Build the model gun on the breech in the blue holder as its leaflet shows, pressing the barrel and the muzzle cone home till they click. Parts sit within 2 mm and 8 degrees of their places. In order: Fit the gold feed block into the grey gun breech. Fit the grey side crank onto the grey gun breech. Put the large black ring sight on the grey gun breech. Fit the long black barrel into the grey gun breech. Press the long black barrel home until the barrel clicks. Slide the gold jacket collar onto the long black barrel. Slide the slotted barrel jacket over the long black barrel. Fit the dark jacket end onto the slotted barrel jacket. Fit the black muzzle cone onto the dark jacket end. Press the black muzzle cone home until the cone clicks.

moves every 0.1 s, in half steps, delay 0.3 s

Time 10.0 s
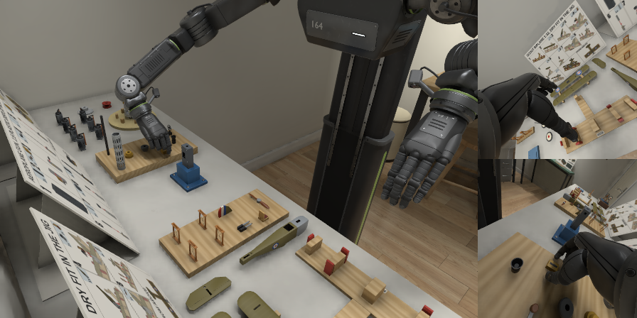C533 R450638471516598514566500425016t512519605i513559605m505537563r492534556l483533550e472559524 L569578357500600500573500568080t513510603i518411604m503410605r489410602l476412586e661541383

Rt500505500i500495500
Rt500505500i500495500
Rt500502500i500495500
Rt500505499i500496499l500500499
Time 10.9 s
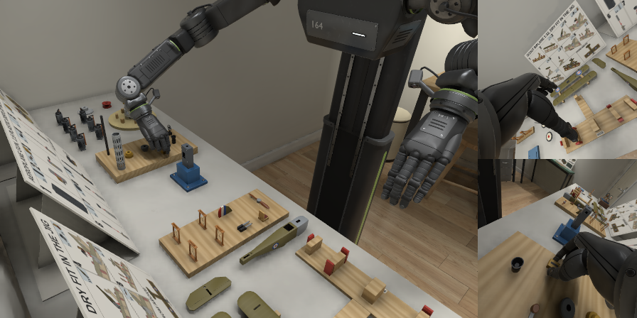C533 R450638471516598514566500425005t513526605i513551606m505537562r492534555l482533550e472560524 L569578357500600500573500568080t513510603i518411604m503410605r489410602l476412586e661541383

Rm500500497r500500498l500500498
hold
R500496500m500500497r500500498l500500498
R500492500
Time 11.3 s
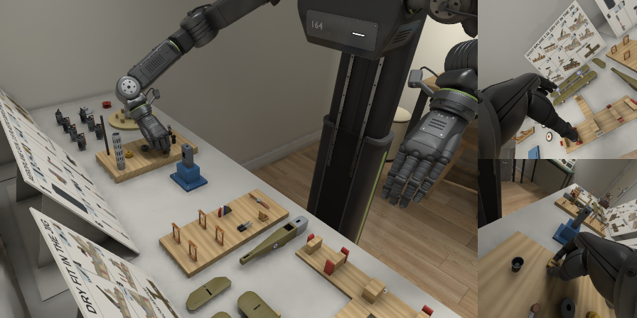C533 R450638471516598514566500425004t513527605i514551606m505537558r492534552l483533547e472560524 L569578357500600500573500568080t513510603i518411604m503410605r489410602l476412586e661541383

R502488502m500500498r500500498l500501498
R502484502m500500498r500501498
R502482502
R502478502
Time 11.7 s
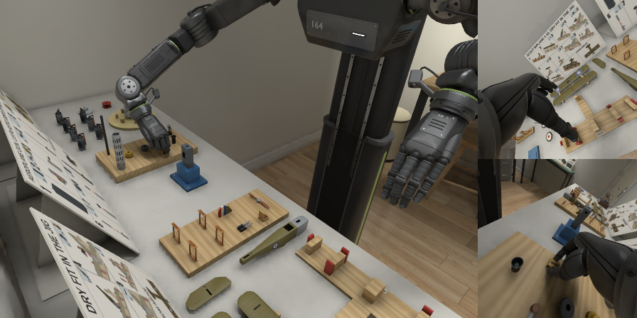C533 R450638471516598514566500425004t513527605i513551606m505537555r492533550l482533545e472559524 L569578357500600500573500568080t513510603i518411604m503410605r489410602l476412586e661541383

R500476502
R502474502498500502500m500501499r499501499l500501499e493482516
R502474502493500507500
R507474503485500517500
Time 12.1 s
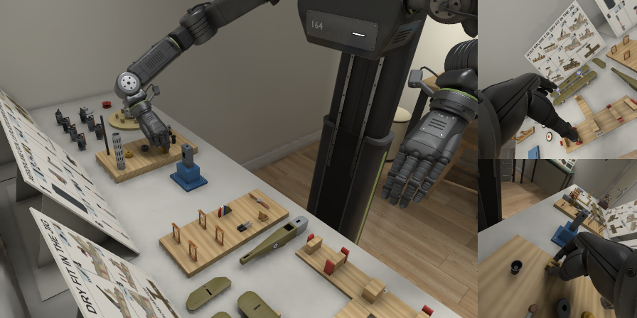C533 R450635471516598514566500425004t513527605i513551606m505537553r492534548l482534544e472558526 L569578357500600500573500568080t513510603i518411604m503410605r489410602l476412586e661541383

R514476502474500527500
R526478497467500534500
R541482493461500541500
R554484486455500546500
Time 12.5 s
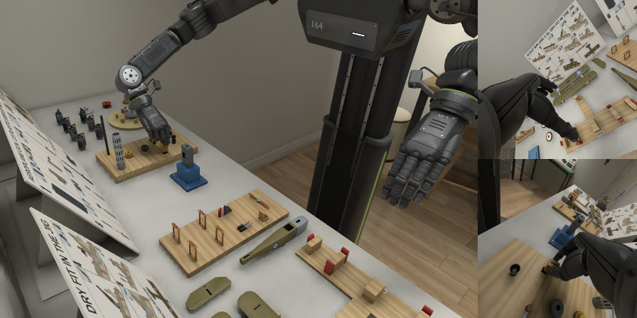C533 R450631471511599510566500425005t513527605i513551606m505538553r491535547l482535543e471555531 L569578357500600500573500568080t513510603i518411604m503410605r489410602l476412586e661541383

R566488480454500551500
R573492477452500551500
R575494475454500549500
R573498475456500548500
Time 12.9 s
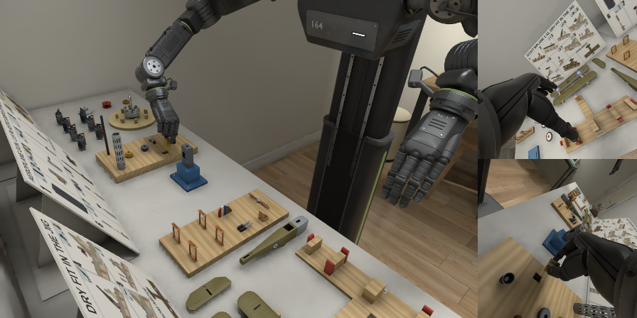C533 R455627469487598488566500425004t512527605i513551606m505538553r491535547l482535543e475549546 L569578357500600500573500568080t513510603i518411604m503410605r489410602l476412586e661541383

R568498474459498544500e539530528
R564498472460498539500e569564533
R559498475462498537500
R551500479461500541500
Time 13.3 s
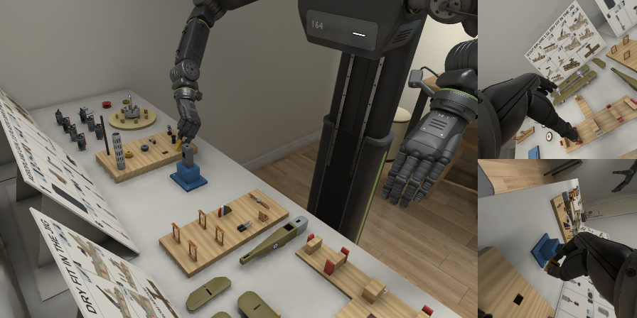C533 R466626464459583464566500425004t512527605i513551606m505538553r491535547l482535543e479546555 L569578357500600500573500568080t513510603i518411604m503410605r489410602l476412586e661540383

R545504480458502548500
R533506482459502546500
R522506484465502541500
R510506486473500531500
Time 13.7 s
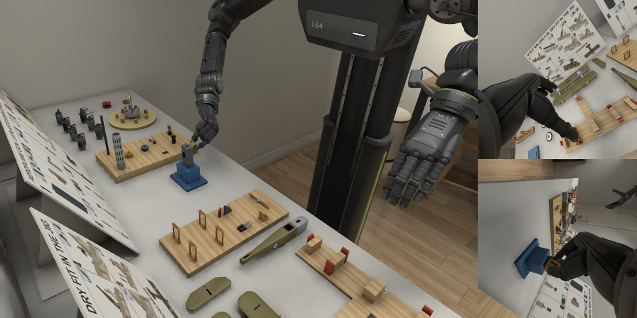C533 R476625458442560445567498426005t512527605i513551606m505538553r491535547l482535543e493558560 L569578357500600500573500568080t513510603i518411604m503410605r489410602l476412586e661540383

R500504490479500522500
R497502494486500515500
R497500496492500510500
hold
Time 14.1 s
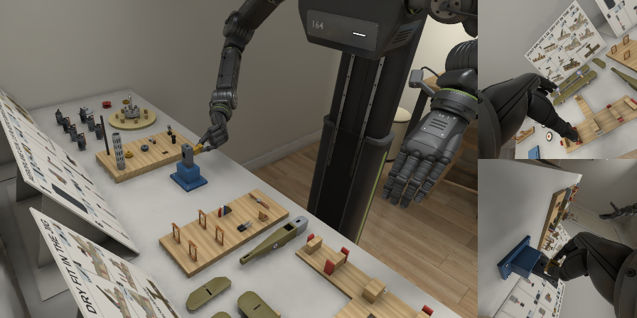C533 R480625454430531436567498426005t512527605i513551606m505538553r491535547l482535543e503567560 L569578357500600500573500568080t513510603i518411604m503410605r489410602l476412586e661540383

R500500500498500502500
hold
hold
hold
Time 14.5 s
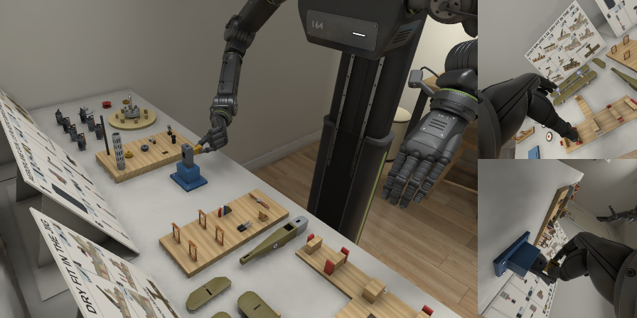C533 R479625453428521434567498426005t512527605i513551606m505538553r491535547l482535543e504570558 L569578357500600500573500568080t513510603i518411604m503410605r489410602l476412586e661540383

R500498500500502502500
R498498498500504502500
R496500499500504502500
R496500499
R496500499
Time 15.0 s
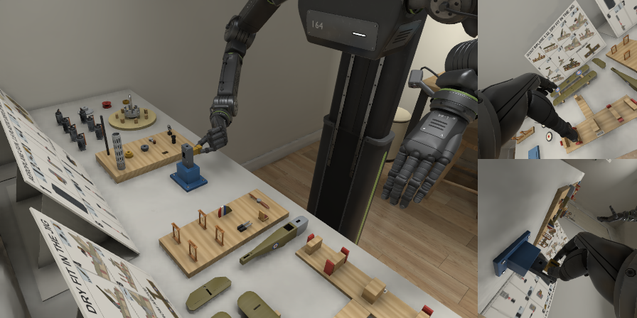C533 R479625453427521434567498426005t512527605i513551606m505538553r491535547l482535543e504570558 L569578357500600500573500568080t513510603i518411604m503410605r489410602l476412586e661540383

hold
R498498498
R498498498
R495498497
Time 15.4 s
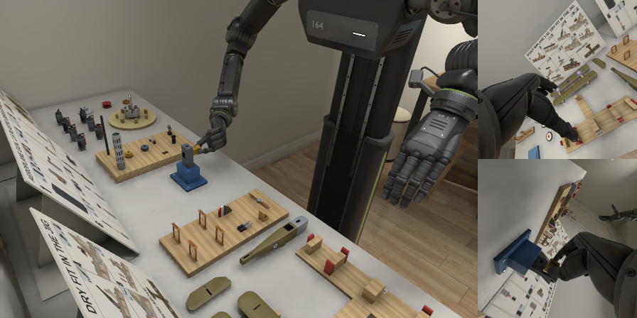C533 R478625452426520435566499425005t512527605i513551606m505538553r491535547l482535543e505571557 L569578357500600500573500568080t513510603i518411604m503410605r489410602l476412586e661540383

R493500495
R493500495
R493500493
R493500493
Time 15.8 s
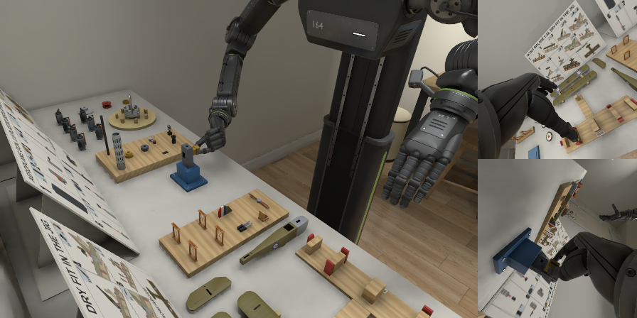C533 R478625452426520435566499425005t512527605i513551606m505538553r491535547l482535543e505571557 L569578357500600500573500568080t513510603i518411604m503410605r489410602l476412586e661540383

R491498494
R493498493
R493498493
R493500493
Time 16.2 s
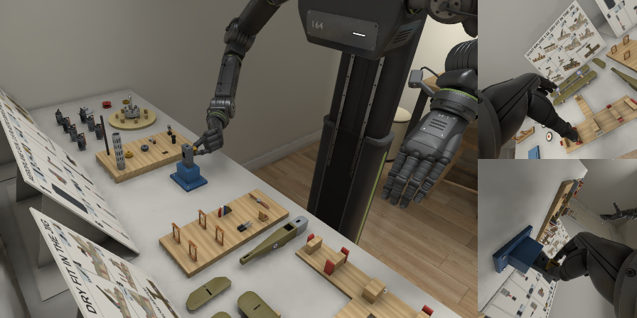C533 R476625450426520435566499425005t512527605i513551606m505538553r491535547l482535543e504571556 L569578357500600500573500568080t513510603i518411604m503410605r489410602l476412586e661540383

R491500495
R493500495
R496498499
hold
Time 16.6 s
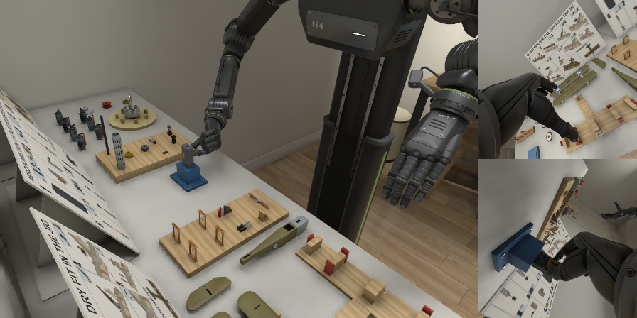C533 R474625449426520435566499425005t512527605i513551606m505538553r491535547l482535543e503572554 L569578357500600500573500568080t513510603i518411604m503410605r489410602l476412586e661540383

hold
Rt502509497i501492497r500501500
Rt500503499i500497499
Rt500499500i500501500r500499500
Rt500499500i500501500r500499500
Rt500498500i500502500
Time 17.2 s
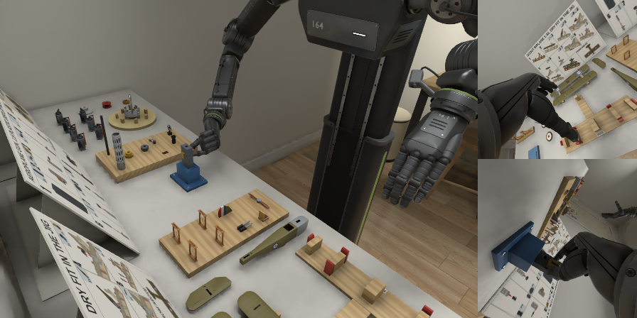C533 R474625449426520435566499425005t513527605i513551605m505538553r491535547l482535543e502572554 L569578357500600500573500568080t513510603i518411604m503410605r489410602l476412586e661540383

Rt500498500i500502500
Rt500494500i500505500m500500501r500500501l500500501
Rt500491500i500512500m500499504r500499503l501498502
Rt500487499i499520499m500499503l501497503
Rt500485499i500526498m500499506r500499505l500499503
Rt500486499i500518499m500499506r500500504l500500503
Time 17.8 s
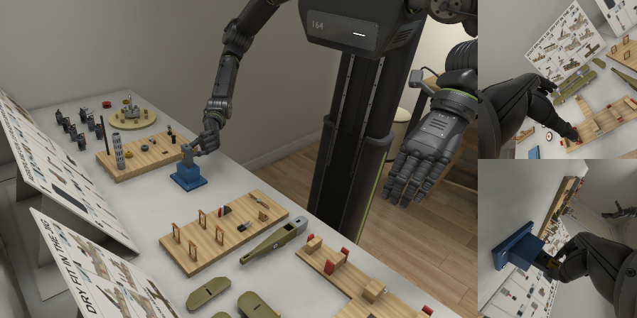C533 R474625449426520435566499425011t512522605i513554605m505538553r491535548l481535543e502572554 L569578357500600500573500568080t513510603i518411604m503410605r489410602l476412586e661540383

Rt500490500i500506501m500500505l500500502
Ri500498501m500500503r500501503
Ri500496501r500500502l500500501
Rm500500501l500500501
